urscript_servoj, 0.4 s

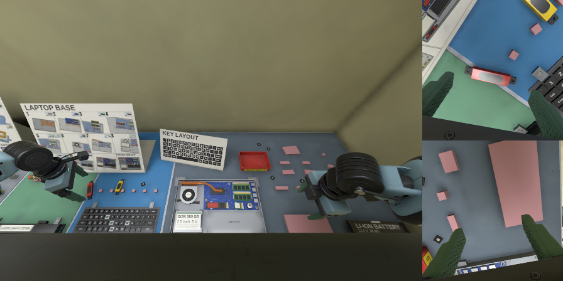R joints 81 77 -81 138 -111 81 -28, 311 -314 96, 0 0 -100, -100 0 0, 75. L joints 95 83 -97 104 81 -66 -42, 387 497 51, 0 0 -100, -91 -42 0, 100. Torso joints 441. Base. Head 0 50. Camera 171 0 586, 64 0 -77, 0 -100 0
servoj([1.4151, 1.3363, -1.4101, 2.4051, -1.9355, 1.4121, -0.4841]) # right
rq_move(81) # right
servoj([1.6526, 1.4445, -1.7008, 1.8097, 1.4195, -1.1570, -0.7388]) # left
rq_move(24) # left
set_torso([0.441])
set_base([0.000, 0.000, 0.0000])
set_head([-0.0014, 0.8792])

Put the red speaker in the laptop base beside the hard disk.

servoj([1.3922, 1.5221, -1.3792, 2.2948, -1.8503, 1.3068, -0.7633]) # right
servoj([1.6528, 1.4432, -1.7009, 1.8082, 1.4197, -1.1580, -0.7387]) # left
set_head([-0.0002, 0.8780])
